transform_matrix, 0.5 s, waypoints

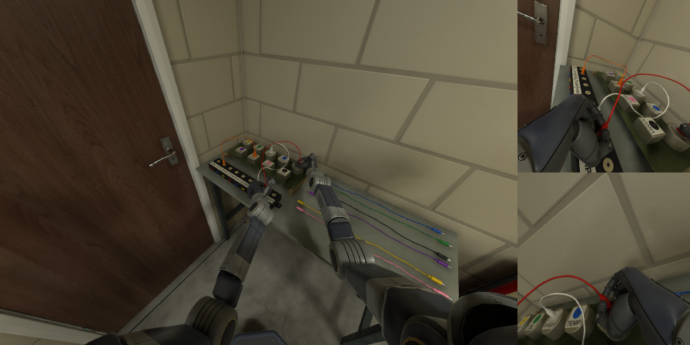R 812 -271 79, 77 52 -37, 57 -82 4, 1, tips 19 36 106, 19 57 108, 7 45 63, -10 43 56, -22 42 51. L 669 -86 55, 62 -58 -53, -70 -71 -5, 1, tips 18 -34 107, 19 -56 108, 7 -45 63, -10 -43 56, -22 -41 51. Base. Camera 117 -8 626, 75 -6 -66, -8 -100 0
right matrix: 0.284 0.575 0.767 0.812 0.244 -0.817 0.522 -0.271 0.927 0.039 -0.372 0.079; gripper: 0.001; thumb: 0.019 0.036 0.106; index: 0.019 0.057 0.108; middle: 0.007 0.045 0.063; ring: -0.010 0.043 0.056; little: -0.022 0.042 0.051
left matrix: 0.350 -0.705 0.617 0.669 -0.406 -0.708 -0.578 -0.086 0.844 -0.049 -0.534 0.055; gripper: 0.001; thumb: 0.018 -0.034 0.107; index: 0.019 -0.056 0.108; middle: 0.007 -0.045 0.063; ring: -0.010 -0.043 0.056; little: -0.022 -0.041 0.051
base: 0.000 0.000 0.000

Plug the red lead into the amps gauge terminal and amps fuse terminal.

right matrix: 0.404 0.579 0.708 0.812 0.305 -0.815 0.493 -0.271 0.862 0.017 -0.506 0.087; gripper: 0.006; thumb: 0.018 0.031 0.106; index: 0.018 0.060 0.107; little: -0.021 0.042 0.052
left matrix: 0.421 -0.707 0.569 0.668 -0.436 -0.708 -0.556 -0.087 0.796 -0.014 -0.606 0.068; gripper: 0.007; thumb: 0.018 -0.029 0.108; index: 0.018 -0.060 0.107; little: -0.021 -0.041 0.052
